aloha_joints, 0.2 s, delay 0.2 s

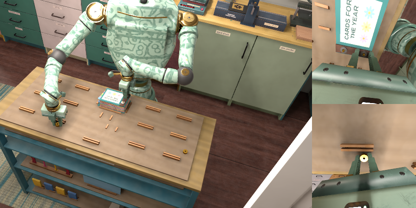R joints 45 40 -34 76 90 -119 -123, 518 -374 27, -1 0 -100, 2 100 -1, 23. L joints 73 5 -92 108 105 -114 36, 308 -48 78, -1 0 -100, -97 25 1, 28. Torso joints 359. Base. Camera 1417 66 1166, -70 3 -72, -5 99 10
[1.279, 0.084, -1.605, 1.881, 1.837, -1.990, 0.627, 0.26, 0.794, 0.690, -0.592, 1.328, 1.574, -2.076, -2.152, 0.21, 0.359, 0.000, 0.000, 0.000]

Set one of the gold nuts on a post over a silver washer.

[1.321, 0.084, -1.597, 1.902, 1.884, -1.997, 0.650, 0.26, 0.823, 0.739, -0.634, 1.496, 1.732, -2.210, -1.937, 0.15, 0.359, 0.000, 0.000, 0.000]
